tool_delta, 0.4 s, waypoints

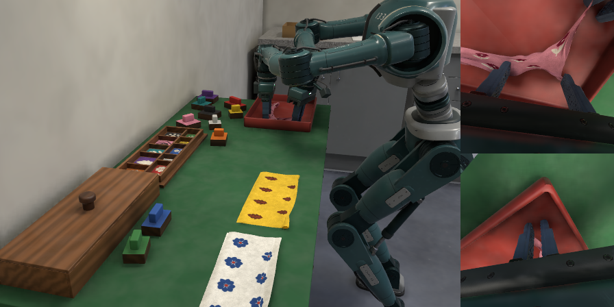R 219 470 1360, -14 99 10, -59 0 -81, 12. L 128 469 1425, 2 100 0, -18 0 -98, 81. Base. Camera 490, 0 40 92, 100 0 0

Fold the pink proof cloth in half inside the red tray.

R502500499500500500500 L500500500500500500500 B500500500
